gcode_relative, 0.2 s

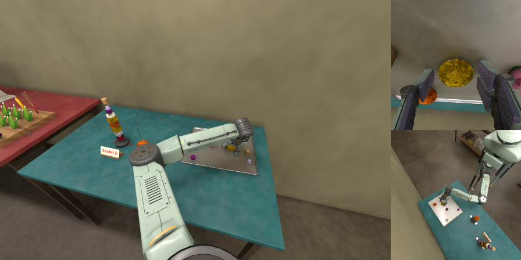R 822 -102 32, 50 3 -87, -7 100 0, 63. Base. Head 8 39. Camera 241 11 598, 77 10 -63, 13 -99 0

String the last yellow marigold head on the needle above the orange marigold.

G91 G1 X0.1 Y0.0 Z-0.4 A0.0 B0.0 C0.0 S40.8
